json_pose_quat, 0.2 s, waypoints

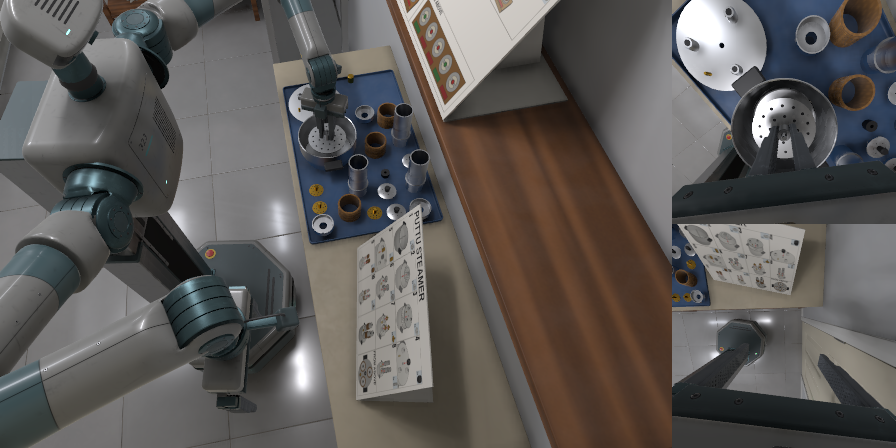R 370 -475 474, 0 0 -100, 0 -100 0, 128. L 473 290 93, 0 0 -100, 95 -30 0, 21. Base. Camera 531 -618 1209, -3 47 -88, 100 -1 -4
{"right": {"position": [0.370, -0.475, 0.474], "rotation": [0.001, -1.000, 0.000, 0.001], "gripper": 0.128}, "left": {"position": [0.473, 0.290, 0.093], "rotation": [0.000, -0.807, -0.590, 0.000], "gripper": 0.021}, "base": [0.000, 0.000, 0.000]}

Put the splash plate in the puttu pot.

{"left": {"position": [0.473, 0.290, 0.063], "gripper": 0.008}}
